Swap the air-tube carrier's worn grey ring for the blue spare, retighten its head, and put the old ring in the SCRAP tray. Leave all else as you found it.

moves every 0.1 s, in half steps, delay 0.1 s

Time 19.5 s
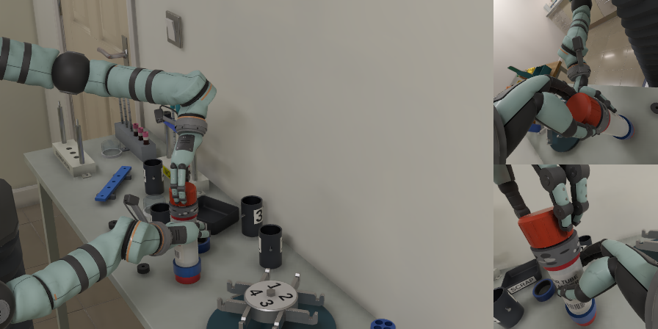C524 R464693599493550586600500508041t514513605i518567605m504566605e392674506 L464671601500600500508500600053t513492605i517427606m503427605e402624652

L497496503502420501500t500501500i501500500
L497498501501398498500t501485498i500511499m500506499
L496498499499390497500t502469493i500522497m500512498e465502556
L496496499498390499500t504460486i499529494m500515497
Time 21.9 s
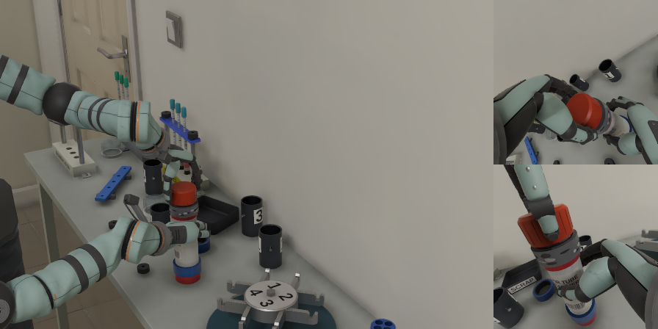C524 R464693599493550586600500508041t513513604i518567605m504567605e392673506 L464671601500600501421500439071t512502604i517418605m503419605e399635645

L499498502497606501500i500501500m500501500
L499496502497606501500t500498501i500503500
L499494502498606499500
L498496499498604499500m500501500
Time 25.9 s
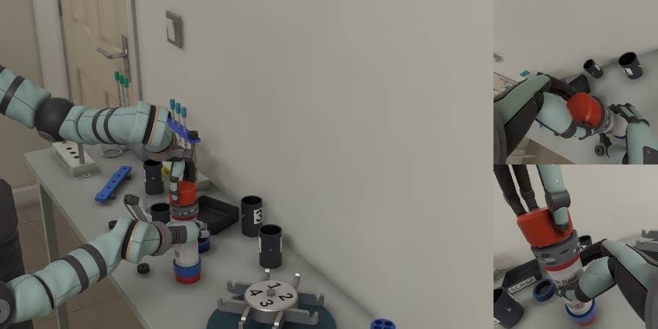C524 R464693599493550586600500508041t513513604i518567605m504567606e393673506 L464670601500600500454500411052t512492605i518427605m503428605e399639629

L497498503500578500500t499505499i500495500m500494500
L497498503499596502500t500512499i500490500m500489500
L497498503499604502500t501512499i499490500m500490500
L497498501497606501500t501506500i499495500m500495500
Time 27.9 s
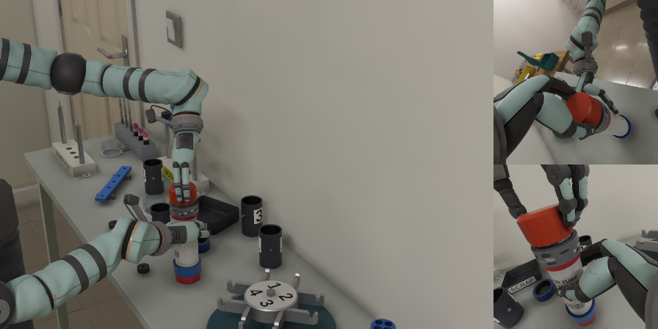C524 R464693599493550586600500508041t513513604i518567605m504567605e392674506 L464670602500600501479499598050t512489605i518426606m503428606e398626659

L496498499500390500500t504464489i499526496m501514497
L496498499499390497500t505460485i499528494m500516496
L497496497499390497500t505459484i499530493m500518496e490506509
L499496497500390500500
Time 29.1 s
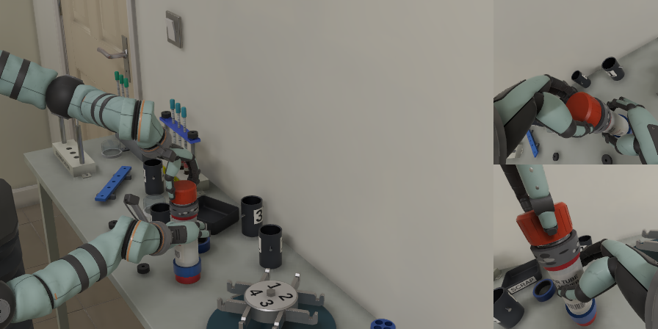C524 R464693599493550586600500508041t513513604i518567605m504567606e393673507 L464670601500600499450499413045t512488605i518430605m503431605e402632637

L500494500501456498500t505463488i499524495m501513497
L494496504502472501500t502484497i500510499m500506499
L494498504t501500500i500499500m500499500
L497496501503502499500t500501500
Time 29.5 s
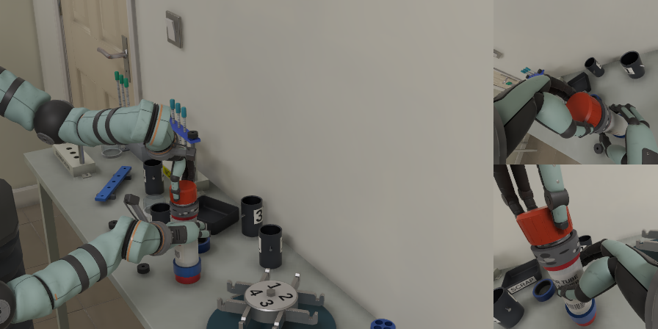C524 R464693599493550586600500508041t513513604i518567605m504567606e393673506 L464670601500600499470499405049t512491605i518429605m503430606e398641623

L499496502503510499500t500501500i500498500m500498500
L499496502500528500500t500501500i500498500m500498500e511482553
L497498501500550500500t500503500i500496500m500496500
L496498505500574500500t500511499i500491500m500491500
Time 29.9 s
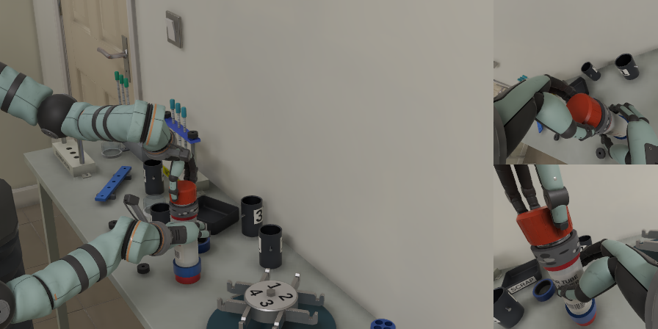C524 R464693599493550586600500508041t513513604i518567605m504567606e393674506 L464670601500600501445501417055t512494605i518425605m503426606e399638632

L497498503499594502500t501512499i500489500m501490500
L497498501499604502500t501507500i500494500m501494500
L499498502497604501500i500499500m500499500
L499496502497606501500t500499501i500503500
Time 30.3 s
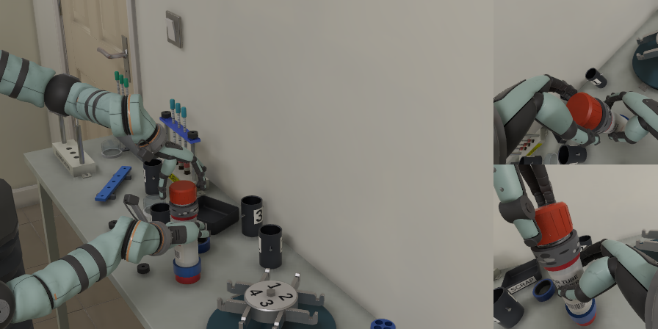C524 R464693599493550586600500508041t513513604i518567605m504567605e392674506 L464670601500600501402500478072t513503604i518418606m503419606e397634653

L498496499497606501500t500498500i500503500
L498496499498606499500m500501500
L499496502498606499500
L499496502498604499500t500495500i500504500m500504500
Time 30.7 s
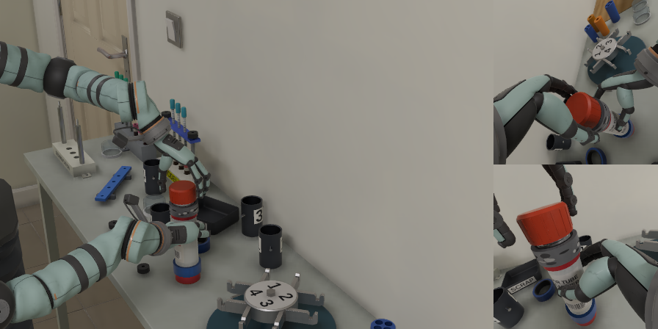C524 R464693599493550586600500508041t513513604i518567605m504567605e392674506 L463670601499600501416499554068t513501604i518420606m503420606e393628665

L500496500497604501500t500495500m500504500
L500496500497604501500t500495500i500504500m500504500
L501496498498602499500t500495500i500504500m500505500
L501496498498594499500t500495500i500504500m500505500
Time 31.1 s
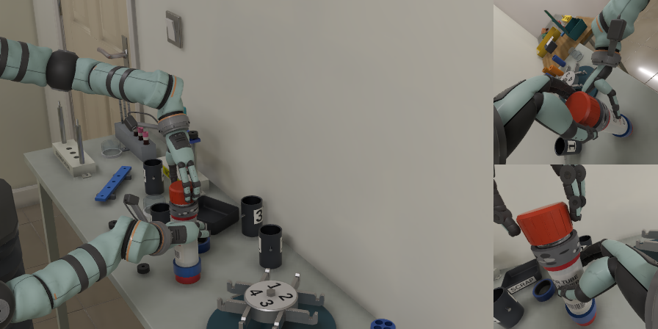C524 R464693599493550586600500508041t513513604i518567605m504567605e392674506 L464670602500600501469499595058t513495604i518425606m503425606e397626661

L499494497498580499500t500495500i500504500m500505500
L498496499498556499500t500495500i500504500m500505500
L498498499500532500500t500496500i500499500m500505500
L497498501502496501500i500502500m501502499
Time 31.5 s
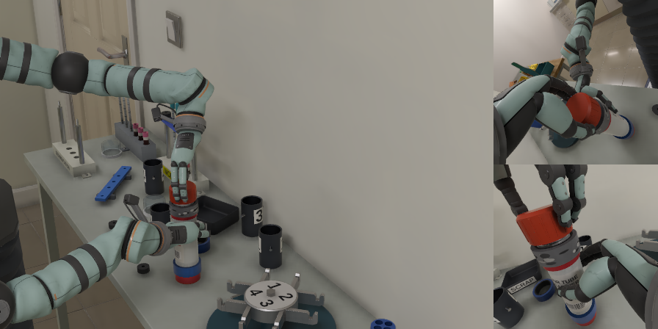C524 R464693599493550586600500508041t513513604i518567605m504567605e392674506 L464670601500600500512500599050t513491604i518427606m503430606e402623651

L497498501502460501500t501480497i500513499m501506498
L497498503500426500500t503465490i499524496m501512497
L497496503500402500500t504458485i499528494m500516496
L496496501501390498500e462504559
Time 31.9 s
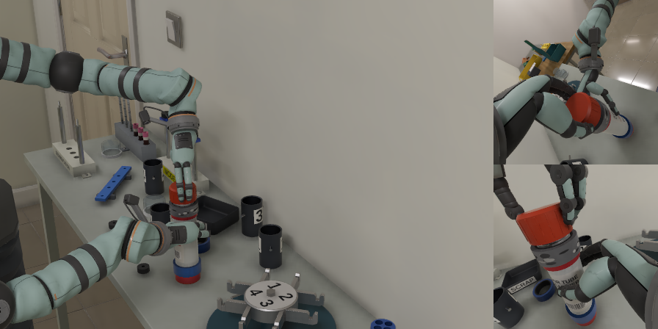C524 R464693600493550586600500508041t513513604i518567605m504567606e392674506 L464670602499600501454498589046t512488604i518429605m503430605e396625662

L496496499499388497500t505459485i499530493m500518496
L499496497498390499500
L499498497498390499500t505459484
L499498497501388498500
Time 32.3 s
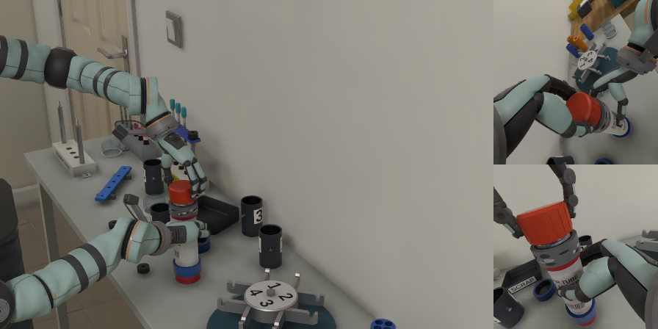C524 R464693600493550586600500508041t513513604i518567605m504567606e393673506 L463670601499600500403499526045t513488604i518429605m503430605e394626666

L499496497501388498500
L501496498501390498500
L500496500503390499500
L500496500503388499500
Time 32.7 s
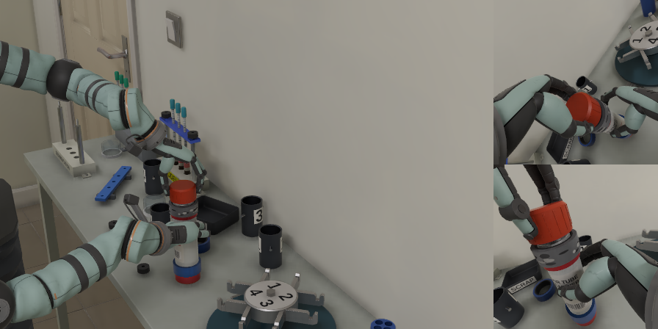C524 R464693600493550586600500508041t513513604i518567605m504567606e393673506 L463670601499600499416499445045t513488605i518430605m503431605e399630652

L499496497503390499500
L499498497503414499500e519502418
L501494496501444498500e506508436
L501492498501456498500e475556408
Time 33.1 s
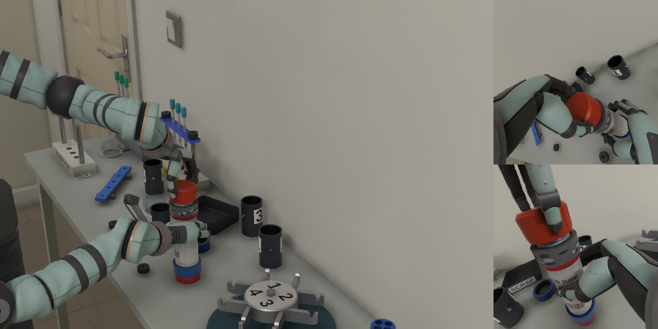C524 R464693599493550586600500508041t513513604i518567605m504567606e393673506 L464670600500600499456499410045t512488605i518430606m503431605e402633634

L497496503502466501500e465562407
L494498506502482501500
L495498502
hold
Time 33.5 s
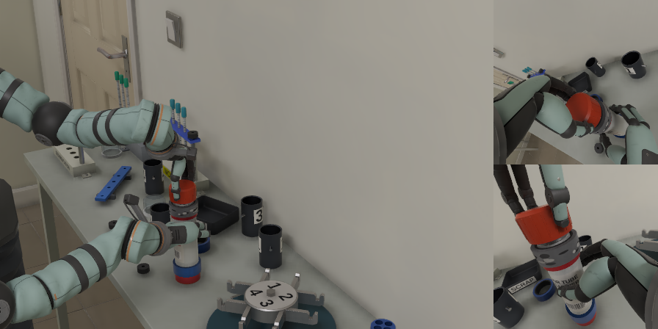C524 R464693599493550586600500508041t513513604i518567605m504567606e393673506 L464670601500600500471500404045t512488605i518430606m503431605e398641621

hold
hold
Lt505465489i499523495m500513497
L497496501500502500500t502486498i499509499m500505499
L499496504500506500500t500501500i500499500m500499500
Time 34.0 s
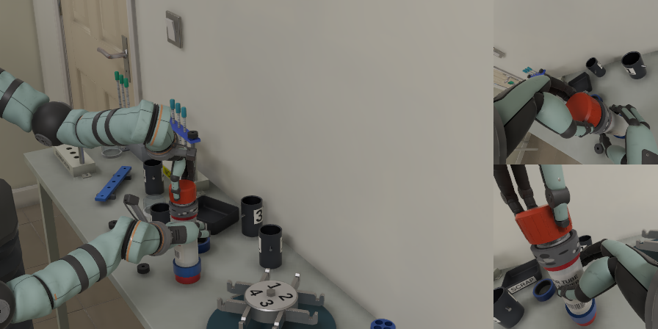C524 R464693599493550586600500508041t513513604i518567605m504567606e393673506 L464670601500600500470500405047t513489605i518429605m503430605e398641622

L499496504501514498500t499501500i500499500e507492528
L499496502501532498500t499501500i500498500m500498500e512478562
L497498501500554500500t499501500i500498500m500497500
L497498503499578502500t499503499i500495500m500495500
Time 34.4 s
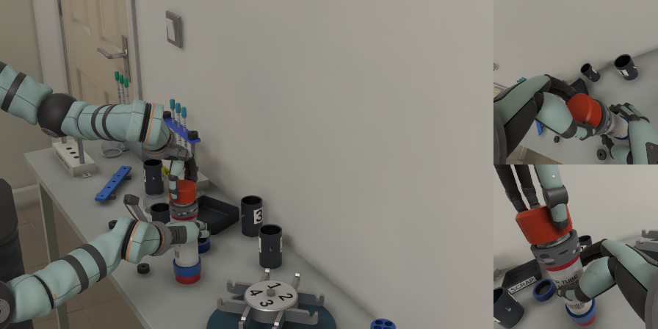C524 R464693599493550586600500508041t513513604i518567605m504567605e393673506 L464670601500600500448501414052t513493605i518427605m503428605e399638633

L497498503499596502500t499511499i500490500m500490500
L497498501497604501500t500512499i500490500m501490500
L497496501497604501500t500507500i500494500m501494500
L499496502498606499500t500501501i499500500m501500500
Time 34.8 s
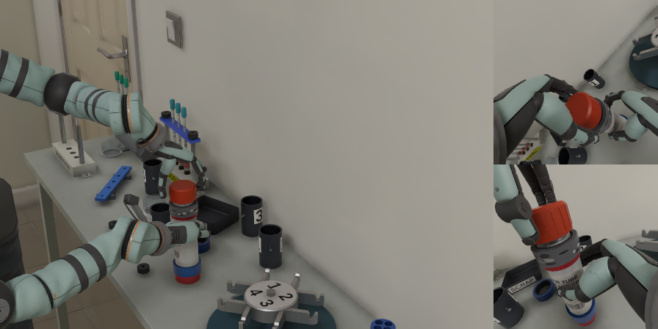C524 R464693599493550586600500508041t513513604i518567605m504567606e393673506 L463670601499600501402499482073t512503604i518417606m504418605e396633654

L500496500498606499500i500503500m500502500
L500496500498606499500t500498500i500503500
L499496502498604499500t500497500i500501500m500502500
L499496502498604499500t500496500i500504500m500505500
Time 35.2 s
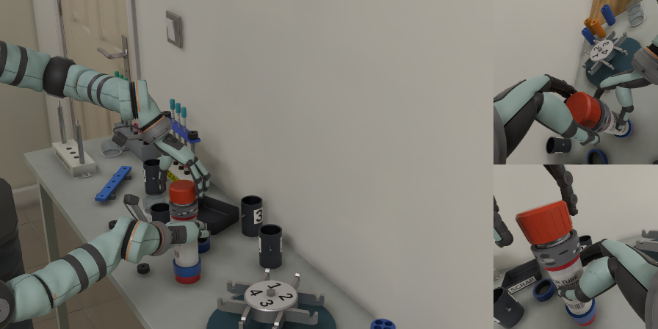C524 R464693599493550586600500508041t513513604i518567605m504567605e392673506 L463670601500600501413499549068t512501605i518420606m504420605e392628666

L502496501498604499500t500495500e512490491
L502496501497604501500t500495500i500504500m500505500
L501494498497602501500t500496500i500504500m500505500
L499494497498592499500t500496500i500504500m500505500
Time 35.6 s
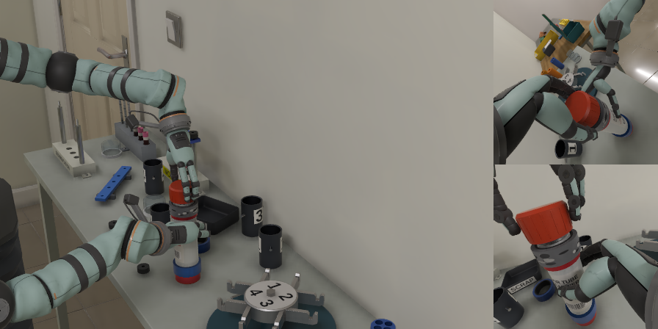C524 R464693599493550586600500508041t513513604i518567605m504567605e392673506 L464670602500600500481500598057t512495605i518425606m504427605e397626660

L499496497498576499500t500496500i500504500m500500499
L499498497500552500500t500496500i500504500m500499500
L498496499500526500500t500496500i500499500
L497496501500492500500t500496500
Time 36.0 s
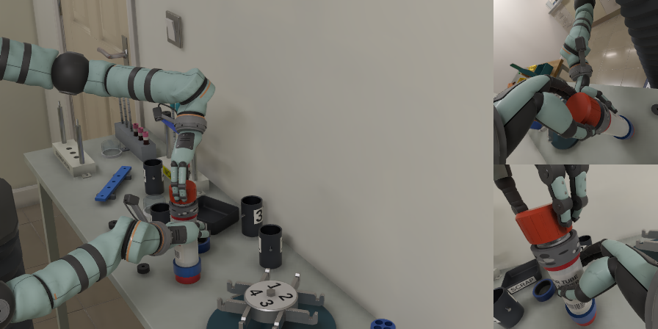C524 R464693599493550586600500508041t513513604i518567605m504567606e392673506 L464670601500600500513500599052t513492605i518427606m504426605e403623650

L497496501501460498500t500496500
L497496501503432499500t501493500i500505500m500503500
L496496501500414500500t502477496i500517499m500509499
L496496501498408499500t504463488i499526495m500514497
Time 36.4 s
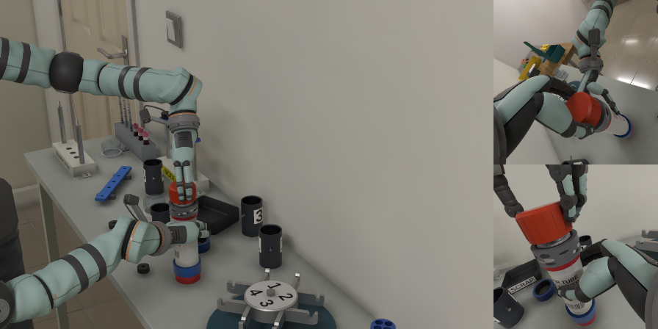C524 R464693599493550586600500508041t513513604i518567605m504567605e392673506 L464669602500600501468499595047t512488605i518428606m503428605e396625661

L496496499498408499500t505460485i499528494m500514497e475500540
L497496497500408500500t506459484i499530493m500516496
L497496497500408500500
L499496497498408499500
